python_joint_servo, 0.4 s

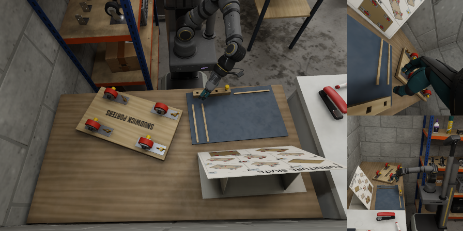R joints -89 39 -84 98 -4 57 47, 486 74 115, -8 -30 -95, 80 -58 12, 44, tips 13 11 105, 20 67 105, 5 68 106. Torso joints 411. Base. Camera 973 -34 890, -44 -4 -90, 1 100 -5
arm.servo_j([-1.547, 0.688, -1.463, 1.702, -0.067, 0.996, 0.814])
arm.gripper.move(0.044)
arm.move_thumb(0.013, 0.011, 0.105)
arm.move_index(0.020, 0.067, 0.105)
arm.move_middle(0.005, 0.068, 0.106)
torso.move(0.411)
base.move(0.000, 0.000, 0.000)

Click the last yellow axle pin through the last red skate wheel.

arm.servo_j([-1.785, 0.761, -1.318, 1.636, -0.239, 1.158, 0.561])
arm.move_index(0.020, 0.068, 0.105)
